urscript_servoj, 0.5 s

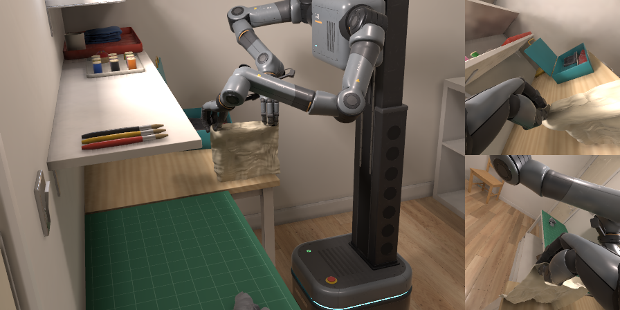R joints 78 42 -102 124 25 -34 62, 384 131 990, 5 12 -99, 33 93 13, 0, tips 14 46 120, 24 54 124, 6 57 124, -13 51 121. L joints 24 33 -15 99 74 -71 -41, 592 129 995, 9 -24 -97, -36 90 -26, 0, tips 16 -47 121, 24 -56 124, 6 -55 123, -13 -51 121. Torso joints 757. Base. Camera 957 1779 1581, -23 -90 -38, -96 27 -6
servoj([1.3643, 0.7288, -1.7807, 2.1665, 0.4338, -0.5912, 1.0815]) # right
rq_move(255) # right
set_thumb([0.014, 0.046, 0.120]) # right
set_index([0.024, 0.054, 0.124]) # right
set_middle([0.006, 0.057, 0.124]) # right
set_ring([-0.013, 0.051, 0.121]) # right
servoj([0.4161, 0.5691, -0.2602, 1.7302, 1.2912, -1.2457, -0.7184]) # left
rq_move(255) # left
set_thumb([0.016, -0.047, 0.121]) # left
set_index([0.024, -0.056, 0.124]) # left
set_middle([0.006, -0.055, 0.123]) # left
set_ring([-0.013, -0.051, 0.121]) # left
set_torso([0.757])
set_base([0.000, 0.000, 0.0000])

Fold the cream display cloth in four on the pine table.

servoj([1.3145, 0.8123, -1.8215, 2.1983, 0.3543, -0.5520, 1.0863]) # right
set_thumb([0.019, 0.063, 0.113]) # right
set_index([0.023, 0.042, 0.119]) # right
set_middle([0.006, 0.050, 0.121]) # right
servoj([0.4288, 0.5176, -0.3224, 1.7059, 1.2312, -1.1956, -0.7001]) # left
set_thumb([0.020, -0.063, 0.113]) # left
set_index([0.023, -0.042, 0.118]) # left
set_middle([0.006, -0.050, 0.121]) # left
set_base([0.000, 0.000, -0.0003])
